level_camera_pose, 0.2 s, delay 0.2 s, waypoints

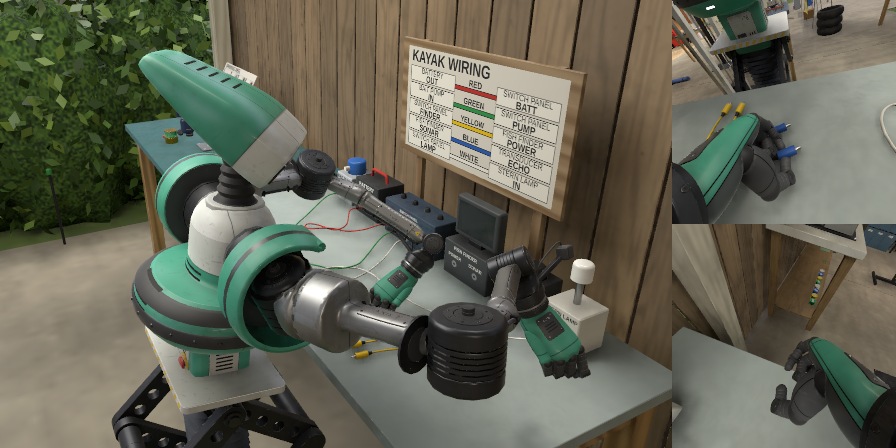R 401 685 875, 25 90 35, 46 21 -86, 12, tips 17 28 106, 17 67 107, 6 43 74, -10 40 66, -21 39 60. L 88 809 1243, -28 93 26, 69 0 73, 3, tips 18 -33 106, 18 -58 108, 6 -43 74, -10 -40 66, -22 -39 59. Base. Camera 805, 0 42 91, 100 1 0
R600671469525590535546521414012t500500500i500500500m500500500r500500500l500500500 L522702561472593526569500573003t500500500i500500500m500500500r500500500l500500500 B500500500

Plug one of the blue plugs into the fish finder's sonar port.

R600671469524591535546521414013t500500499i500501500 L522702561472593526569500573000t503482490i504516489m500500498r500500498l501500498 B501500499
